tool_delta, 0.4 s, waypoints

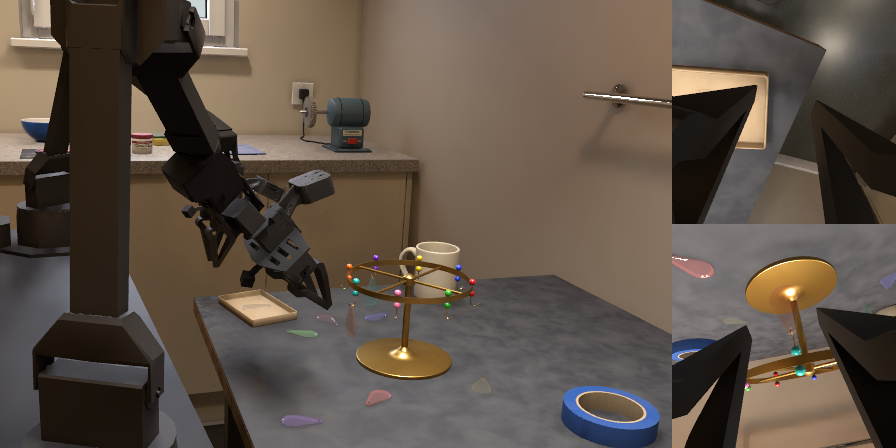R -8 318 921, 61 73 31, -45 0 89, 42. L -192 356 1204, -3 100 1, -40 -2 92, 35. Camera 436, 1 23 97, 100 -5 0

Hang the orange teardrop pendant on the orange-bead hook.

R505503528497500496500 L500500497500500500500
